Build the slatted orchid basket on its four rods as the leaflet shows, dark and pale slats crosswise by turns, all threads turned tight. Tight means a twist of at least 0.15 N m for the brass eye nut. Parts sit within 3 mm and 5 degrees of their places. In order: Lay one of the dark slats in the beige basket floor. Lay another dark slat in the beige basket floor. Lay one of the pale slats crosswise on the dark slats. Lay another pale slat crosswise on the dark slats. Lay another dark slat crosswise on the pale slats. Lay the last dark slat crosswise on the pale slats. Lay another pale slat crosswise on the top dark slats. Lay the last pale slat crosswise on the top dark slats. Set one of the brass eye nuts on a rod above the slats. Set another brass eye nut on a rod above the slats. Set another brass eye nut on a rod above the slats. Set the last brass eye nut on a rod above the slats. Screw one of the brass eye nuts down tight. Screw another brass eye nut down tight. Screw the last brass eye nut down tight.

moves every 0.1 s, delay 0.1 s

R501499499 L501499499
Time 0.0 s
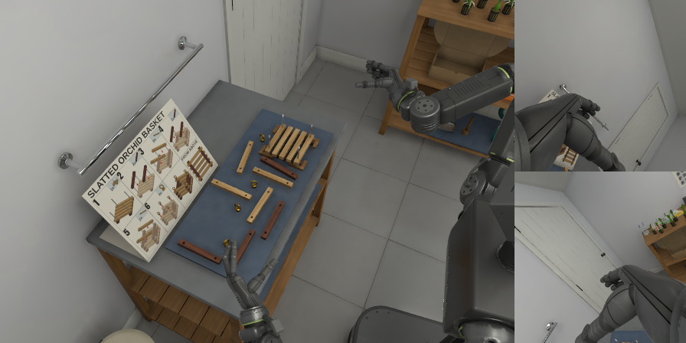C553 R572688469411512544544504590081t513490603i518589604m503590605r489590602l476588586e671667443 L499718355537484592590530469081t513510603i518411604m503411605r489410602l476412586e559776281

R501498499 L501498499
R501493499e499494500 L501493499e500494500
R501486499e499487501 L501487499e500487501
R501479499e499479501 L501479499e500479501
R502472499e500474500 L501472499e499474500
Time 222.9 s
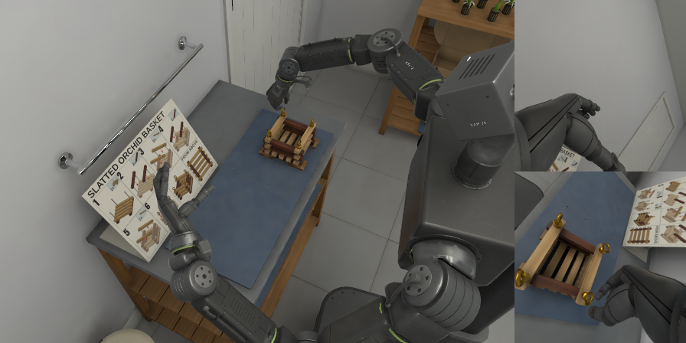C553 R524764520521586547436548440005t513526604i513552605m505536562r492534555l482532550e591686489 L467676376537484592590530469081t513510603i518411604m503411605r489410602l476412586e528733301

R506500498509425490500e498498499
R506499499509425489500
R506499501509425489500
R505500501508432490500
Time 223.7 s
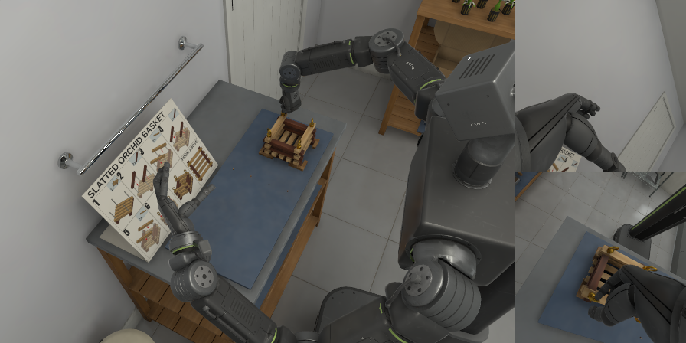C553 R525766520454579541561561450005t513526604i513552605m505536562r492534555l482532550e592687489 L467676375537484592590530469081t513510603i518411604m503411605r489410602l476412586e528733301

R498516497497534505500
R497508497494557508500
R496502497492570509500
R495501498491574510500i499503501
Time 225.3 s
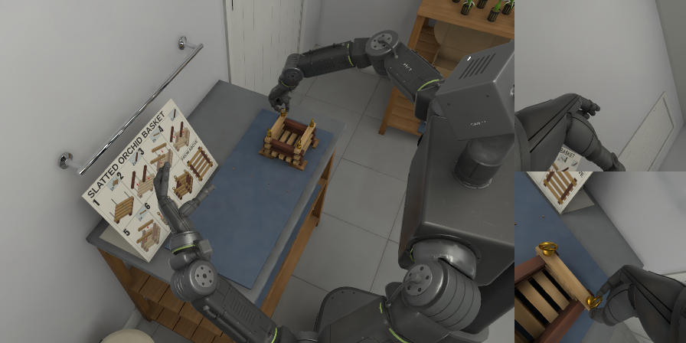C553 R524771521532594491417533544009t511525605i512557606m505536562r492534555l482532550e591687489 L467676376537484592590530469081t513510603i518411604m503411605r489410602l476412586e528733301

R503498501493563509500t504504499i500495499e501498501
R502493500495544507500t504505499i500494499
R501484499498519503500
R498478498502489499500t505506499i501494498
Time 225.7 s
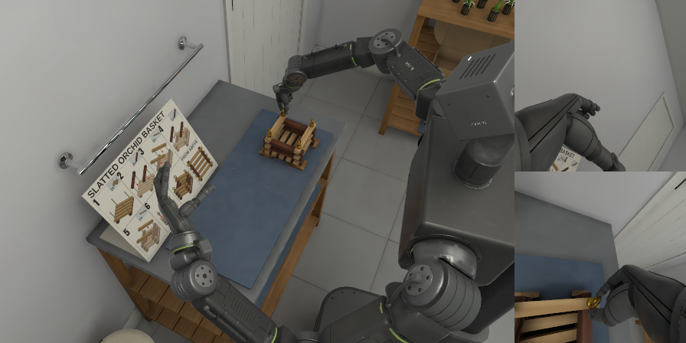C553 R525771521507595468464532587009t511525605i512555606m505536562r492534555l482532550e593686490 L467676376537484592590530469081t513510603i518411604m503411605r489410602l476412586e527733301

R497478497505460494500i501494498
R497484495507439491500t502502499e498495499
R498491495509429490500t498498500i500501500e493498499
R498496494509426490500t497497501i500503501
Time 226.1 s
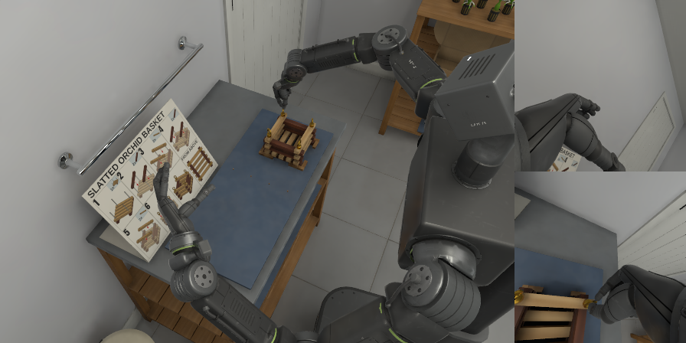C553 R524765521519595476440531574000t516530604i513549604m505536562r492534555l482532550e594684490 L467676375537484592590530469081t513510603i518411604m503411605r489410602l476412586e528733301

R499499494509425490500t497497501
R500500494509424490500
R501500494509424490500i499501500
R502499494509424490500e490503498
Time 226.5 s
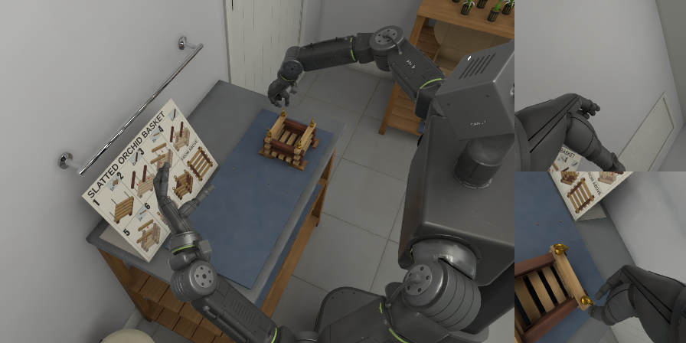C553 R524764520537592511407536508005t513527605i513552605m505536562r492534555l482532550e592684490 L467676376537484592590530469081t513510603i518411604m503411605r489410602l476412586e528733301

R503500494508425490500
R504499495508425490500
R506500496508425489500
R506500497509424489500
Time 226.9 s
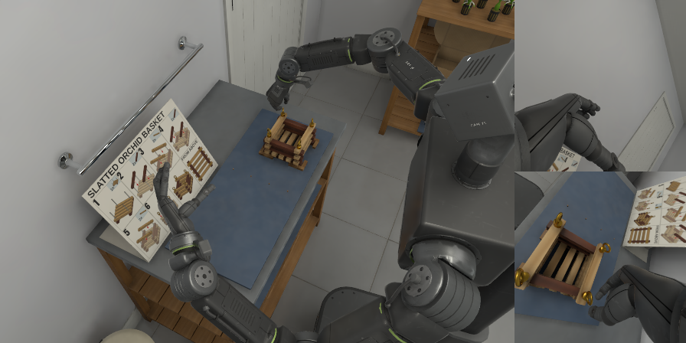C553 R524764520521586547436548440005t513527605i513552605m505536562r492534555l482532550e591685489 L467676376537484592590530469081t513510603i518411604m503411605r489410602l476412586e527733301

R506500498509424490500e498498499
R506500499509424490500
R506499501509425490500
R505500501508433490500
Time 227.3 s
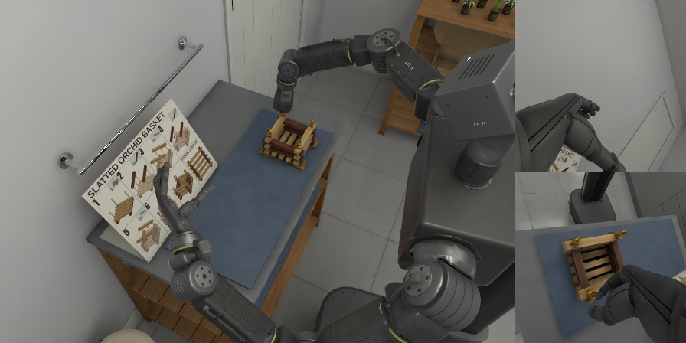C553 R524765520482580558509560420005t513527605i513552605m505536562r492534555l482532550e591685489 L467676376537484592590530469081t513510603i518411604m503411605r489410602l476412586e528733301

R504502501506447492500
R502508500504464495500
R501517499
R500520498500505501500e490507496
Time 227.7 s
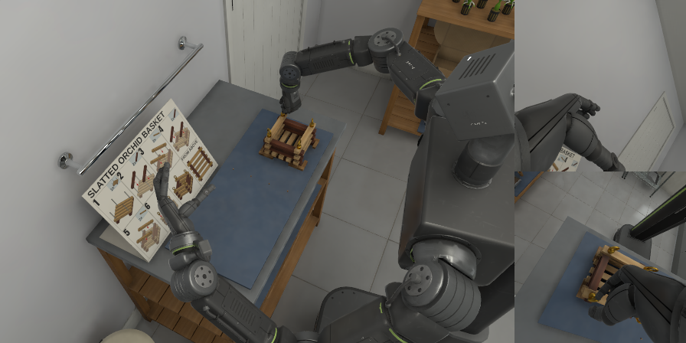C553 R525766520455579542560562449005t513527605i513552605m505536562r492534555l482532550e592686490 L467676375537484592590530469081t513510603i518411604m503411605r489410602l476412586e528733301

R499516497496534504500
R497508497494557508500
R496502497492570510500
R494501498491574510500i500502501e493504497
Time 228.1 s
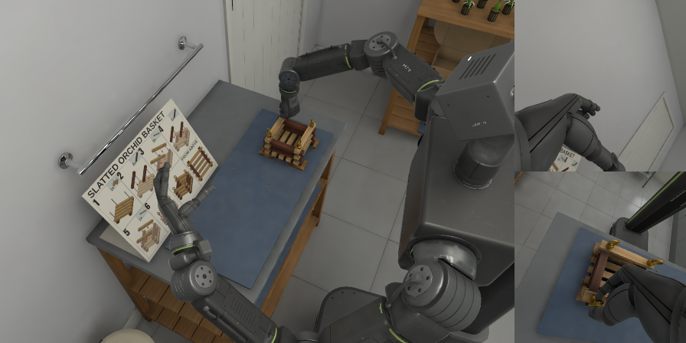C553 R525771520464579550544562435006t512525605i513551605m505536562r492534555l482532550e589688489 L467676375537484592590530469081t513510603i518411604m503411605r489410602l476412586e528733301

R494501500491576511500e495501498
R494501501491576511500
R494500503491576511500t502502499i499504501
R495500504491576511500i498504501
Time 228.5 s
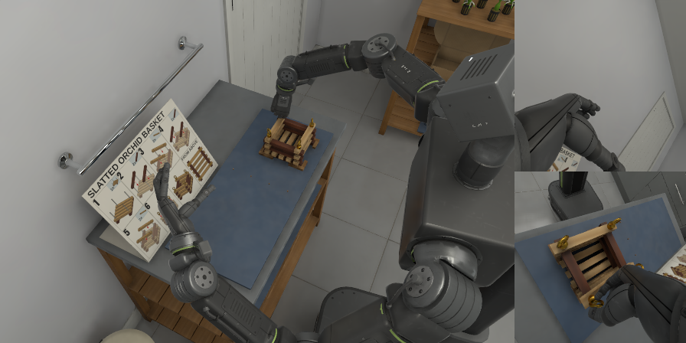C553 R524771519508583555462554425006t512525605i514550605m505536562r492534555l482532550e588689488 L467676375537484592590530469081t513510603i518411604m503411605r489410602l476412586e528733301

R496500505491576511500t502503499e500499501
R498500505492576511500i498504502e501495502
R499499505492576511500i499504501
R501498504492575511500
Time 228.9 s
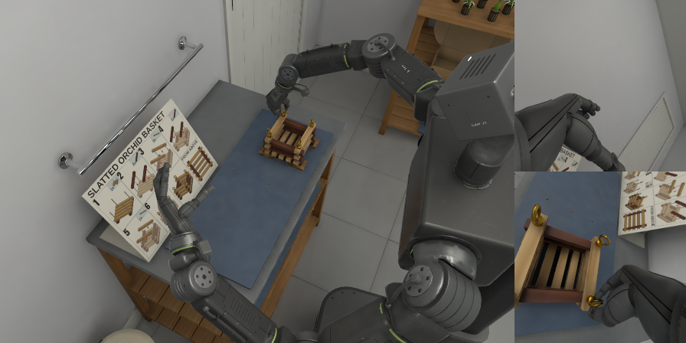C553 R524771520533589531415542470007t513526604i512554606m505536562r492534555l482532550e588688488 L467676375537484592590530469081t513510603i518411604m503411605r489410602l476412586e528733301

R502497504492575511500t501503500i499499500
R503498503492575511500i500498500
R503498503492575511500t502503500i500497499e502494502
R503498502492571510500
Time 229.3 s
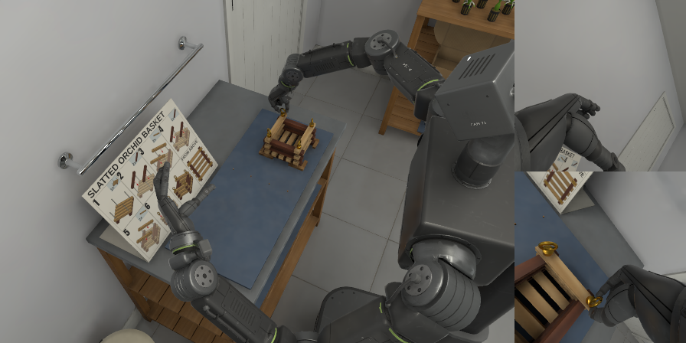C553 R524771521532594491416533544008t512526604i512556607m505536562r492534555l482532550e591687489 L467676376537484592590530469081t513510603i518411604m503411605r489410602l476412586e527733301

R503498502493563509500i500496499
R503498501495547507500i500496499
R502498500498528504500t503504499
Ri500496499
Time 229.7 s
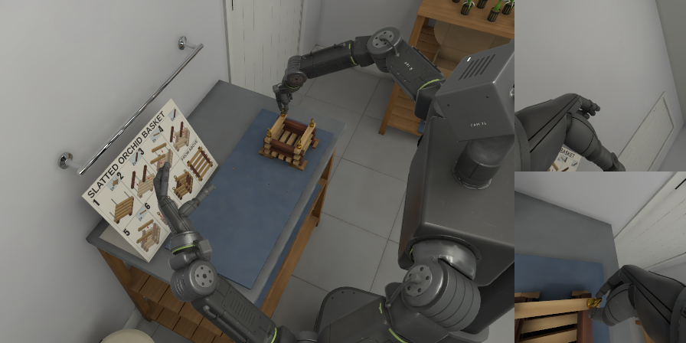C553 R524771521506595468464532588008t511525605i512554606m505536562r492534555l482532550e592685490 L467676376537484592590530469081t513510603i518411604m503411605r489410602l476412586e527733301

Rt504505499
hold
Ri500497499
hold
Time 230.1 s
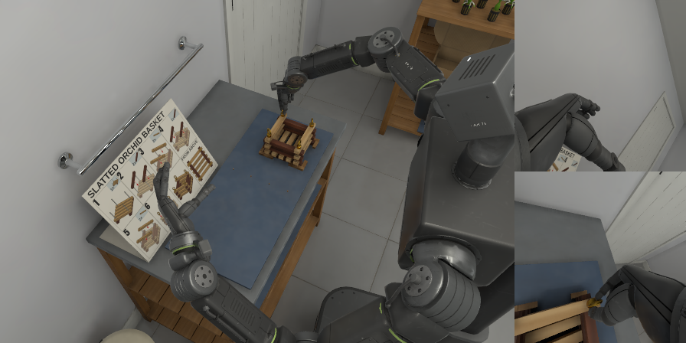C553 R524771521501594467473532591005t513526605i513552605m505536562r492534555l482532550e592685490 L467676376537484592590530469081t513510603i518411604m503411605r489410602l476412586e527733301

hold
hold
R500489498500494499500
R499480498501486498500i499500500
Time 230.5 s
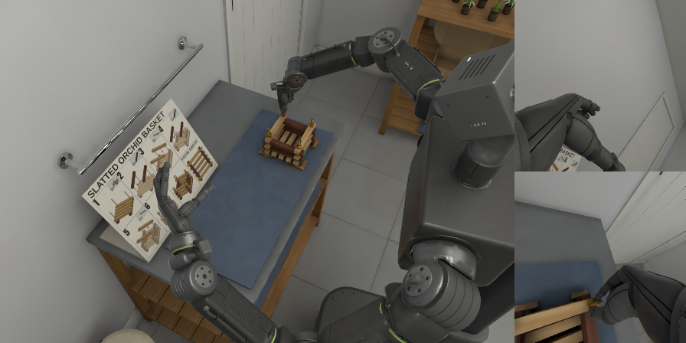C553 R524771521501594467473532591004t513526605i513551605m505536562r492534555l482532550e592685490 L467676375537484592590530469081t513510603i518411604m503411605r489410602l476412586e527733301

R497477497504466495500
R497481496506447493500i499501500e501493500
R497489495508432491500t499499500i500501500e496497499
R498494495508426490500t498497500i500501500e493500498
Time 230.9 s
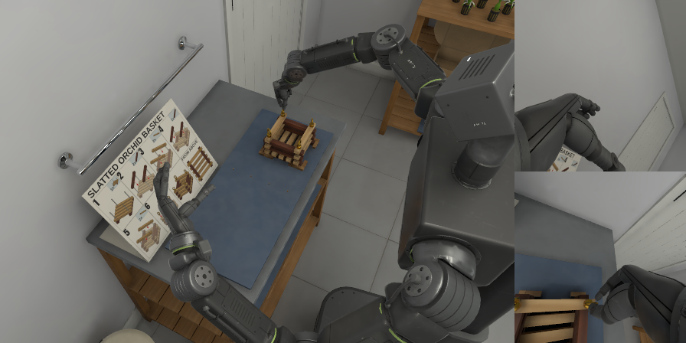C553 R524765520519595476440531574001t515530604i513551605m505536562r492534555l482532550e594682490 L467676375537484592590530469081t513510603i518411604m503411605r489410602l476412586e527733301

R498498494509425490500e491505498
R500499494509424490500e493504497
R501499493509424490500
R502499494509424490500
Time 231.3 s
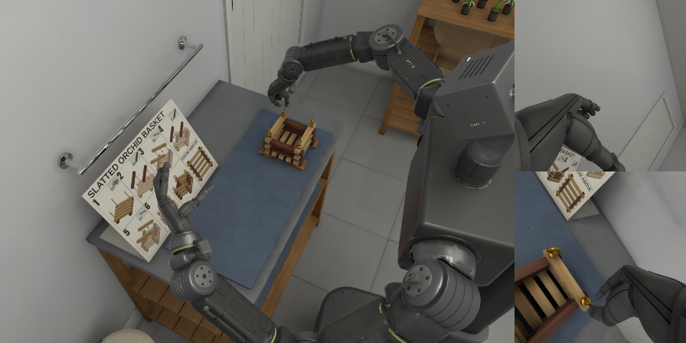C553 R524764520537592511407536507005t513527604i513552605m505536562r492534555l482532550e592683490 L467676376537484592590530469081t513510603i518411604m503411605r489410602l476412586e528733301

R503500494509424490500
R504500495509424490500
R505500495508424490500e495501498
R505500496509424489500
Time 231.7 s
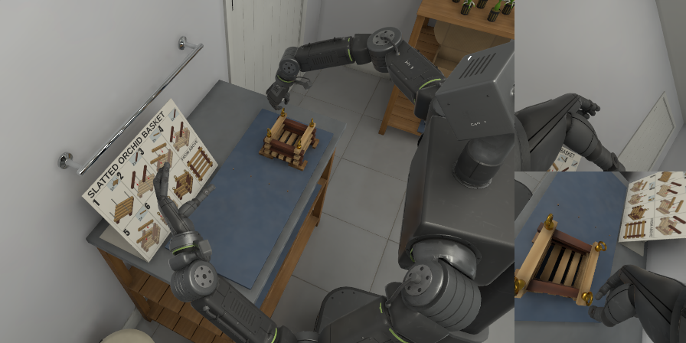C553 R524764520524586544430547446005t513527604i513552605m505536562r492534555l482532550e591685489 L467676375537484592590530469081t513510603i518411604m503411605r489410602l476412586e528733301

R505500498509424489500
R506500499509424489500
R506499500508425490500e500498500
R506499501508427490500
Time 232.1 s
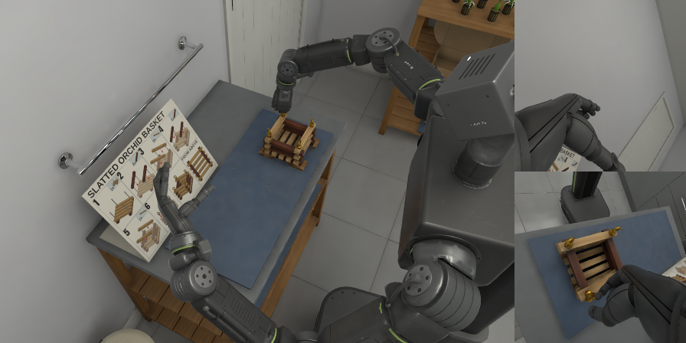C553 R524765520487580558501559419005t513527604i513552605m505536562r492534555l482532550e590685489 L467676375537484592590530469081t513510603i518411604m503411605r489410602l476412586e528733301

R504501501507439492500
R503504501506455493500
R502513500504473496500
R501520499501491499500
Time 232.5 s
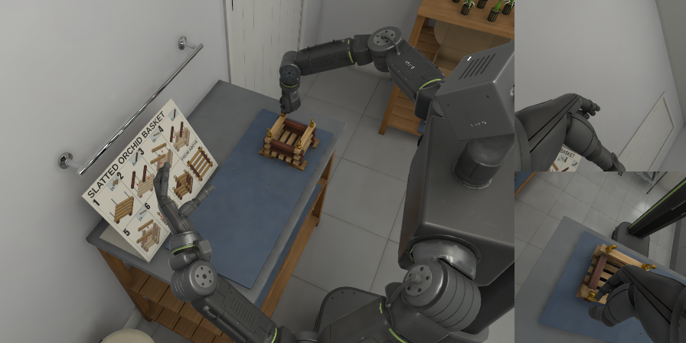C553 R525765520456579543558562447005t513527604i513552605m505536562r492534555l482532550e591685490 L467676375537484592590530469081t513510603i518411604m503411605r489410602l476412586e528733301

R500519497498520503500
R498512497495547506500e490507495
R497505496493565509500e489504497
R495501497492573510500i499502501
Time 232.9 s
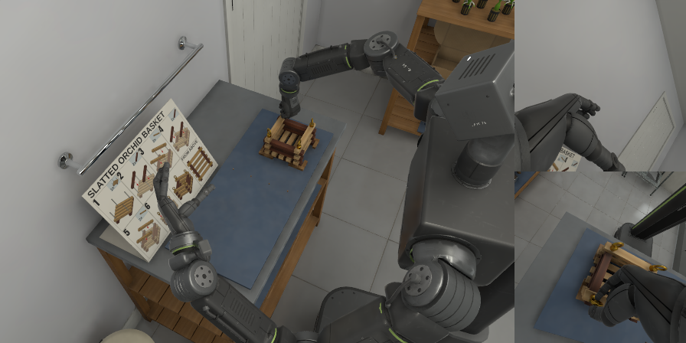C553 R525771520460579547552562441004t513527604i513550605m505536562r492534555l482532550e589688489 L467676375537484592590530469081t513510603i518411604m503411605r489410602l476412586e528733301

R494500498491575511500i499504501
R493500500491576511500t500501500
R493500501491576511500i498505501e496502499
R494500503491576511500e498499499
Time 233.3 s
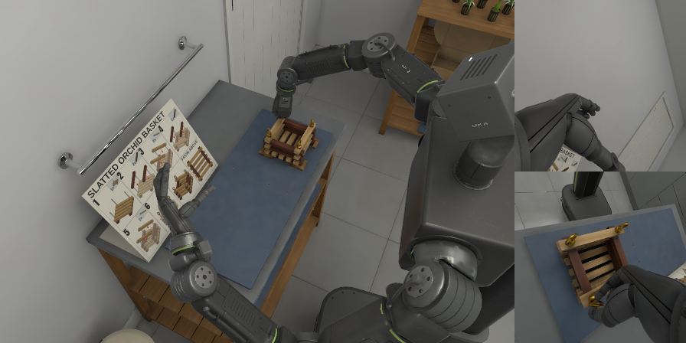C553 R524771519497581558482557420005t512525604i514550604m505536562r492534555l482532550e588688488 L467676375537484592590530469081t513510603i518411604m503411605r489410602l476412586e527733301

R496500504491577511500t500502501i498505502e500497500
R497499505492577511500i499506502e502497501
R499498505492576511500t501503500e503495502
R500497504492575511500t502503499
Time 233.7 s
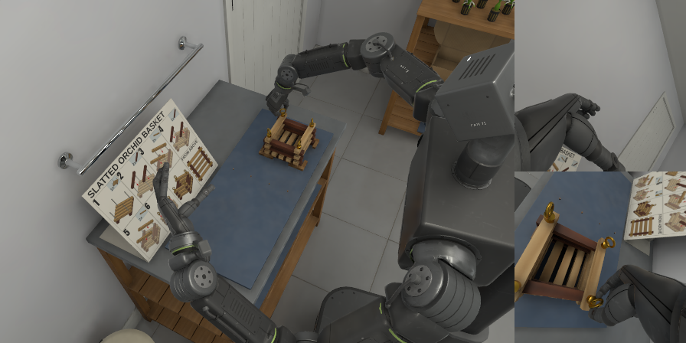C553 R524772520534589531415543470009t511525605i512556607m505536562r492534555l482532550e588687488 L467676376537484592590530469081t513510603i518411604m503411605r489410602l476412586e528733301

R501497503492575511500t504503499i500499500
R501497503492576511500t504504499
R502498502492576511500i500498499
R503498502492575511500t505504499i500497499e503495502
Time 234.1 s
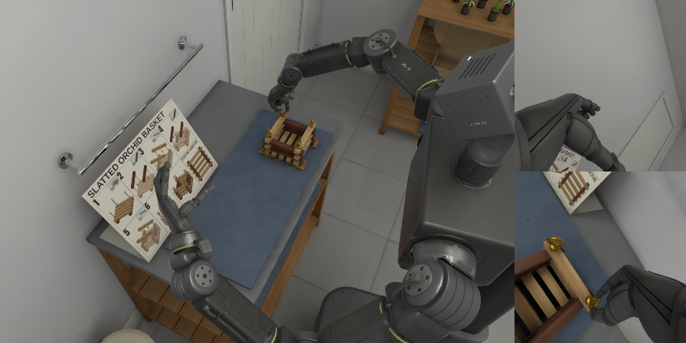C553 R524771521533594491416533544008t511525605i512556607m505536562r492534555l482532550e590686489 L467676376537484592590530469081t513510603i518411604m503411605r489410602l476412586e527733301

R503498501493567510500i500497499
R503497501495556508500i500496499
R501488500497532505500i501495499
R499480499500505501500t505505499
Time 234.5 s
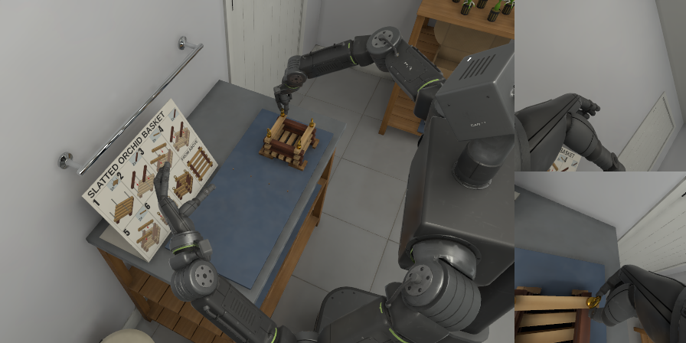C553 R524771521509595469459532585008t511525605i512555606m505536562r492534555l482532550e591684490 L467676376537484592590530469081t513510603i518411604m503411605r489410602l476412586e527733301

R497477497503473497500i501494498e503489501
R496480496506448493500
R497488495508433491500t501501500i500497499
R498494495509427490500t497498501i499502501
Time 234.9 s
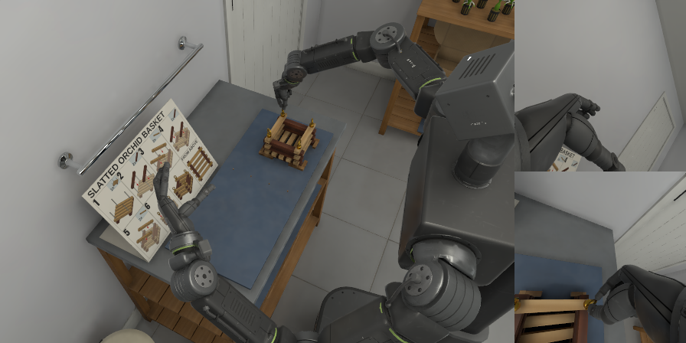C553 R524766520515595473447531579001t516529604i513550604m505536562r492534555l482532550e593682490 L467676375537484592590530469081t513510603i518411604m503411605r489410602l476412586e528733301

R499498494509425490500t497497501
R500499494509424490500e491505498
R500500493509424490500t499499500i500501500e492504497
R501499494509424490500e492503497
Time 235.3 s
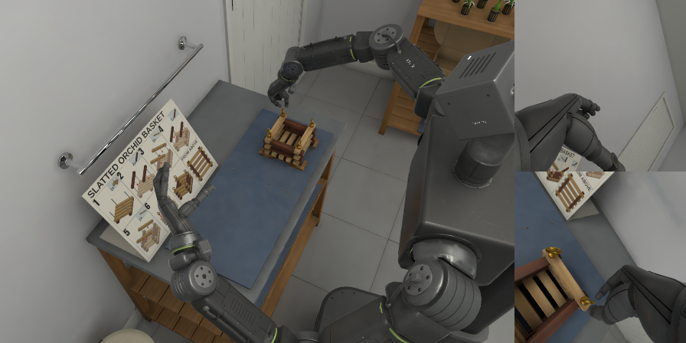C553 R524765520537592511407536508005t513527605i513552605m505536562r492534555l482532550e591683490 L467676376537484592590530469081t513510603i518411604m503411605r489410602l476412586e528733301

R503500494509425490500e492504498
R504500495508425490500
R505500495508425490500
R505499496509424489500
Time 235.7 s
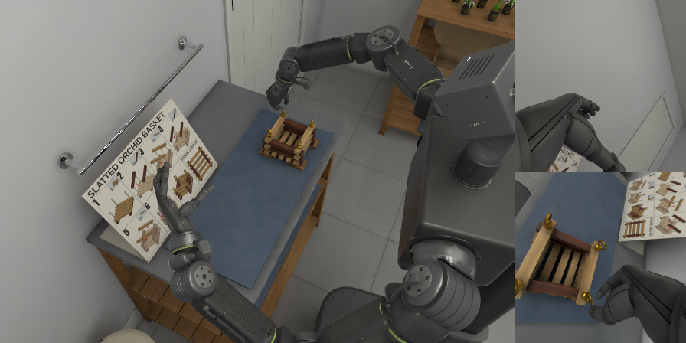C553 R524765520521586547436549440005t513527605i513552605m505536562r492534555l482532550e590684489 L467676375537484592590530469081t513510603i518411604m503411605r489410602l476412586e527733301

R506499497509424489500e496501499
R506500499509424489500e496499499
R506499500509425490500e499497500
R506500501508427490500
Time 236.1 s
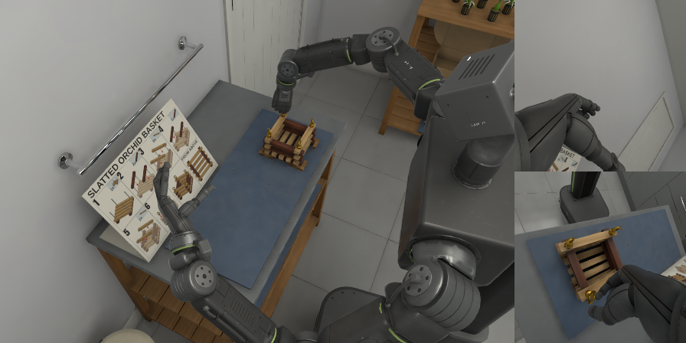C553 R524765520487580559499559419005t513526605i513552605m505536562r492534555l482532550e590684489 L467676376537484592590530469081t513510603i518411604m503411605r489410602l476412586e527733301

R505501501507439491500
R503505501505455493500
R502513500503474496500
R500520499501492499500
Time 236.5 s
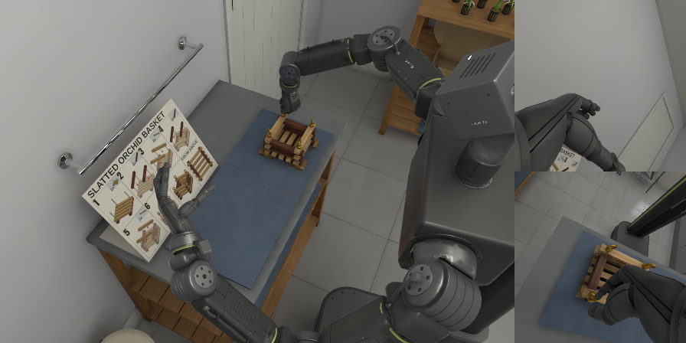C553 R525765520457579544558562446005t513526605i513552605m505536562r492534555l482532550e591684489 L467676375537484592590530469081t513510603i518411604m503411605r489410602l476412586e528733301

R498520499498520503500
R497512497495546506500e490507496
R496505495493565509500e491504497
R494502496492573510500e492503497
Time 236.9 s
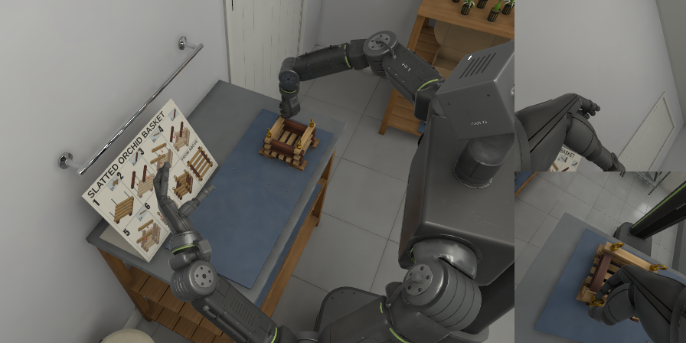C553 R525771520461579547551561440006t513525605i514550605m505536562r492534555l482532550e589687489 L467676376537484592590530469081t513510603i518411604m503411605r489410602l476412586e528733302

R493501498491576511500e494503498
R492501500491576511500t500503499i498504501e495503498
R493500502491576511500e497502499
R495500503492576511500t501504499i498505502
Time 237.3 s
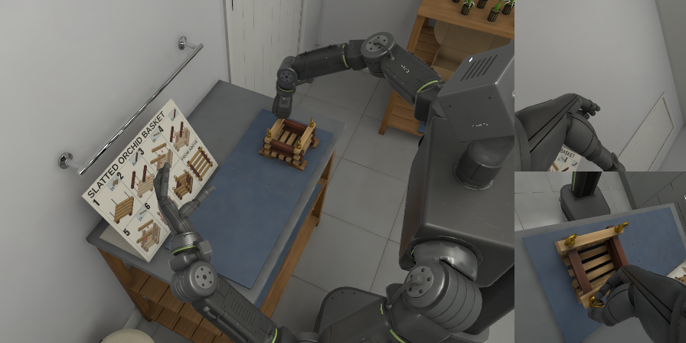C553 R524771519503582557472555422006t512525605i514550604m505536562r492534555l482532550e587688488 L467676375537484592590530469081t513510603i518411604m503411605r489410602l476412586e527733301

R496500504492576511500i498506502
R498500505492576511500e504496501
R499500506491576511500i498506501e503495501
R499498505492576512500e504493502
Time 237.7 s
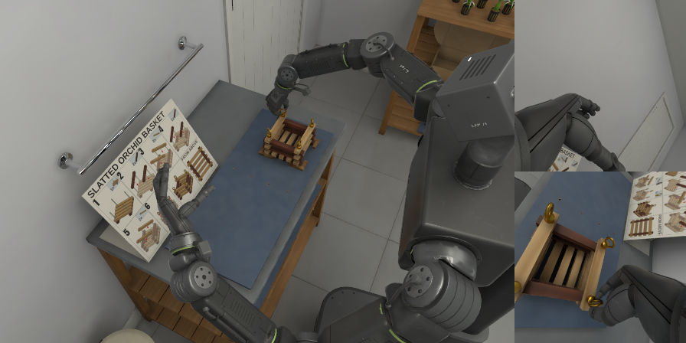C553 R524772520531588536419545461007t512526604i512555606m505536562r492534555l482532550e587687488 L467676375537484592590530469081t513510603i518411604m503411605r489410602l476412586e528733301

R500497503492576512500e504491502
R501497502492576511500i500498499
R502498502491576511500i501497499
R503498503492575511500t504503500i501496499
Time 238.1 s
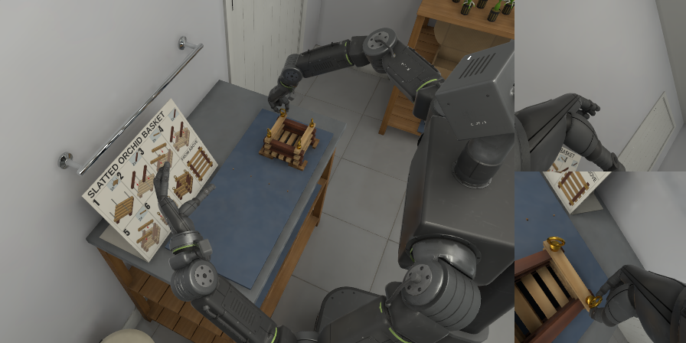C553 R524772520534594496412533535008t511526604i512556606m505536562r492534555l482532550e589685489 L467676376537484592590530469081t513510603i518411604m503411605r489410602l476412586e528733301

R503498502493568510500i501496499
R503498501494557508500t504503499i500495499
R502498499496538506500t504504499
Rt505504499i500495499
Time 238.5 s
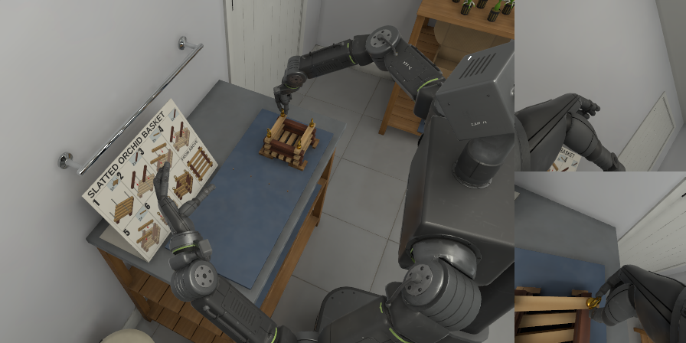C553 R524772521509595469459532585008t511525605i513555606m505536562r492534555l482532550e591684490 L467676376537484592590530469081t513510603i518411604m503411605r489410602l476412586e528733301

hold
Rt505505499
Rt505505499i501495499
Rt504505499
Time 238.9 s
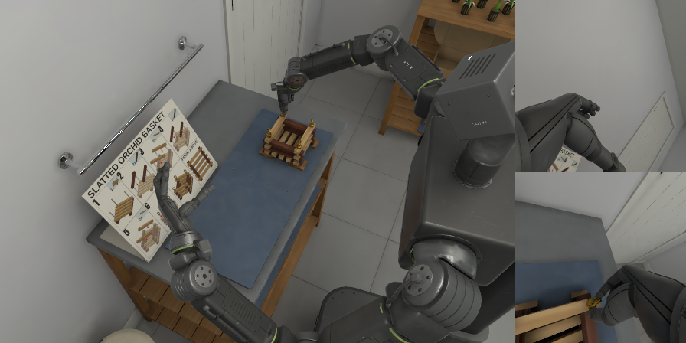C553 R524772521501594467473532591007t513525605i513553606m505536562r492534555l482532550e591684490 L467676376537484592590530469081t513510603i518411604m503411605r489410602l476412586e528733301

hold
Rt502504499i499500500
Ri500502500
R500493499500497499500i499502500
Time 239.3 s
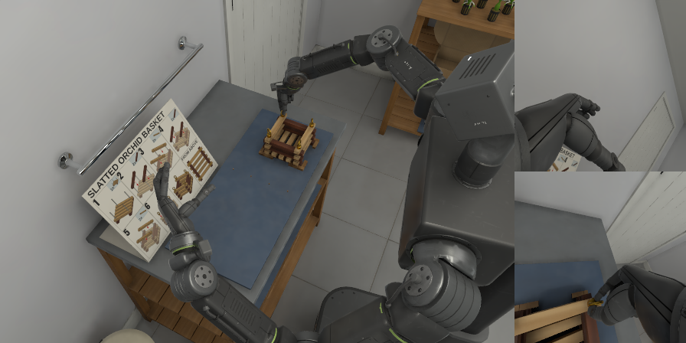C553 R524772520501594467473532591004t514527604i513550605m505536562r492534555l482532550e591684490 L467676375537484592590530469081t513510603i518411604m503411605r489410602l476412586e528733301

R499483499501492499500t501503499
R498477498503478497500i500502500
R497478497505459495500
R497485496507444492500t499500500
